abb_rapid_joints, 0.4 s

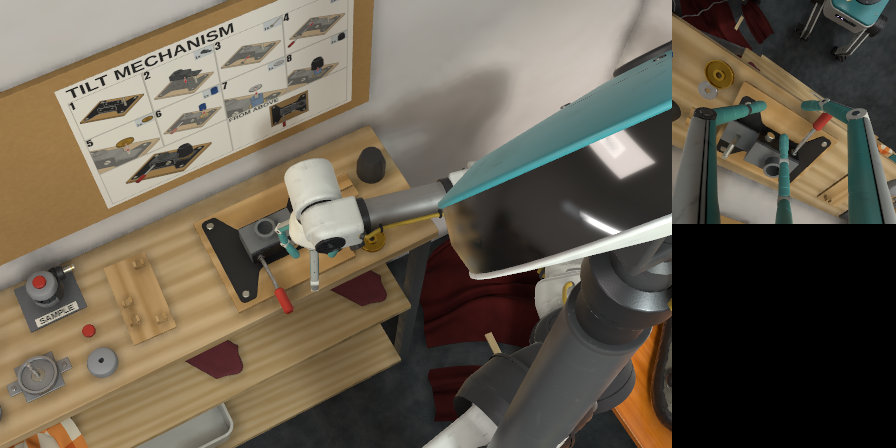R joints 53 43 -74 115 60 -91 -16, 504 -152 74, 3 0 -100, 11 99 0, 61, tips 0 -37 200, 32 18 200, -32 18 199. Torso joints 434. Base. Camera -82 255 1610, 36 -28 -89, -62 -79 0
MoveAbsJ [53.5,43.0,-73.9,114.9,59.8,-91.3,-16.0], vmax, fine, tool0;
g_MoveTo 60.6;
Set_thumb [0.0,-37.1,199.6];
Set_index [31.5,18.1,199.8];
Set_middle [-31.7,18.4,199.4];
Set_torso [433.8];
Set_base [0.0,0.0,0.0];

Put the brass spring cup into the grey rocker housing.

MoveAbsJ [51.1,54.8,-71.7,112.7,63.7,-84.6,-31.3], vmax, fine, tool0;
g_MoveTo 62.2;
Set_thumb [0.0,-37.8,199.6];
Set_index [32.4,18.4,199.8];
Set_middle [-32.6,18.8,199.3];
Set_base [-0.1,-0.1,0.0];
